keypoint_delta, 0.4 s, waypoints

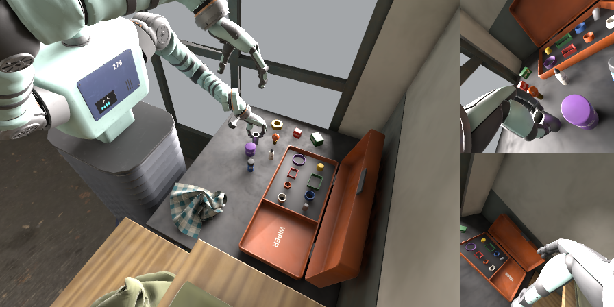R 14 301 462, 0 100 0, 88 0 -47, 81, tips 13 -10 103, 18 89 104, 3 90 105. L 81 739 702, 0 100 0, -100 0 -4, 21, tips 13 -21 104, 18 -56 105, 3 -55 105. Base. Camera 1527, -3 77 64, 100 3 0

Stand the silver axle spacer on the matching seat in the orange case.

R501500500499500501499500501 L504452492516499503486499501t500494498i499506499m500503499 B500500500
